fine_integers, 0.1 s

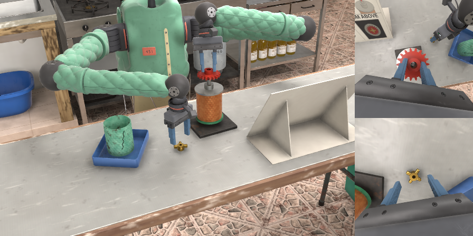R 830 -31 58, 0 0 -100, 61 -79 0, 70. L 683 121 249, 41 -8 -91, -19 -98 0, 33. Camera 2121 -261 919, -85 15 -51, 20 98 -5
82978,-3091,5833,-29730,-10105,-37,7002,68287,12145,24859,30181,-2936,6559,3340

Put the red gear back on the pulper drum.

82975,-3084,5840,-29722,-10109,-40,7002,68247,12130,23445,30187,-2952,6578,2331
